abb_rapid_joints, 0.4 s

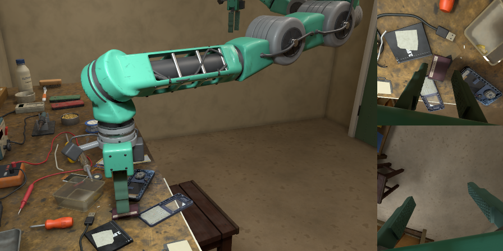R joints 25 -10 94 34 106 163 82, 444 -438 1006, 0 0 -100, 0 -100 0, 104. L joints 55 24 44 22 145 109 -56, 347 732 787, 0 0 -100, 55 -83 0, 45. Torso joints 421. Base. Camera 32 1178 1160, 35 -86 -37, -93 -37 0
T_ROB_R: MoveAbsJ [24.5,-9.6,93.5,34.0,106.3,163.3,81.8], vmax, fine, tool0;
T_ROB_R: g_MoveTo 104.0;
T_ROB_L: MoveAbsJ [55.0,23.7,43.7,22.4,144.9,108.9,-56.5], vmax, fine, tool0;
T_ROB_L: g_MoveTo 45.1;
Set_torso [421.5];
Set_base [0.0,0.0,0.0];

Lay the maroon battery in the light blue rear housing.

T_ROB_L: MoveAbsJ [54.2,30.6,37.8,17.2,141.8,109.3,-57.2], vmax, fine, tool0;
Set_base [-0.1,0.1,0.0];
